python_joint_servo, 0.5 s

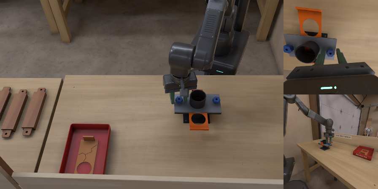R joints -6 32 83 0 66 153, 557 -10 85, 0 0 -100, 55 -83 0, 37. Torso joints 331. Base. Camera 1215 213 972, -55 -32 -78, -43 90 -6
arm.servo_j([-0.110, 0.555, 1.441, 0.002, 1.147, 2.667])
arm.gripper.move(0.037)
torso.move(0.331)
base.move(0.000, 0.000, 0.000)

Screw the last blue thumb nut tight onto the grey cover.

arm.servo_j([-0.042, 0.379, 1.473, 0.185, 1.132, 2.539])
arm.gripper.move(0.070)
base.move(0.000, 0.000, 0.001)
